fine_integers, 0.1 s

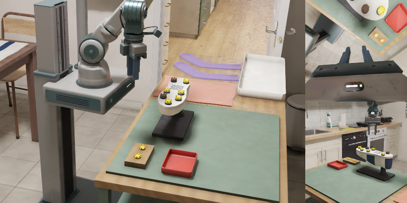R 373 -315 1136, 0 -1 -100, 75 -67 0, 35. Base. Camera 940 -1707 1712, -30 86 -41, 94 35 4
37311,-31485,113584,28627,12823,-84,3488,0,0,0

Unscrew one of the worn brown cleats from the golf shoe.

40047,-30141,112575,31028,4709,-102,3487,19,0,-4
